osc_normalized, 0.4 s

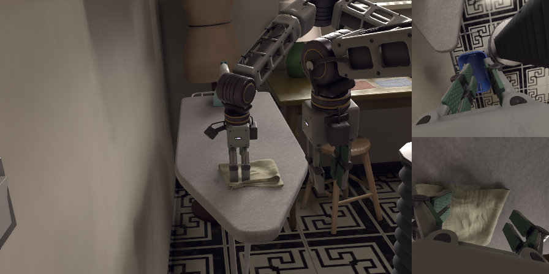R 535 -351 897, -3 -21 -98, -18 -96 21, 111. L 448 38 1034, -6 -18 -98, -100 3 6, 28. Camera 763 789 1415, -12 -93 -34, -99 15 -7

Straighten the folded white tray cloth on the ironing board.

[0.000, -0.001, -0.006, 0.000, 0.000, 0.000, -0.97, 0.000, 0.000, 0.000, 0.000, 0.000, 0.000, 0.50]
